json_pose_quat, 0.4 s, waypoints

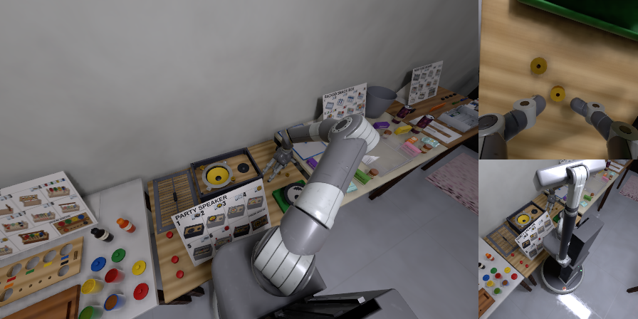R 555 -330 55, 0 0 -100, -31 95 1, 33, tips 0 -29 175, 30 125 156, 0 27 178, -30 125 156. Base. Camera 14 131 939, 61 -21 -77, -32 -95 0
{"arm": {"position": [0.555, -0.330, 0.055], "rotation": [0.001, 0.155, -0.988, -0.002], "gripper": 0.033, "thumb": [0.000, -0.029, 0.175], "index": [0.030, 0.125, 0.156], "middle": [0.000, 0.027, 0.178], "ring": [-0.030, 0.125, 0.156]}, "base": [0.000, 0.000, 0.000]}

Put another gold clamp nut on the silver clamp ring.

{"arm": {"position": [0.555, -0.330, 0.025], "rotation": [0.000, 0.155, -0.988, -0.001], "thumb": [0.000, -0.029, 0.176], "ring": [-0.030, 0.126, 0.156]}}
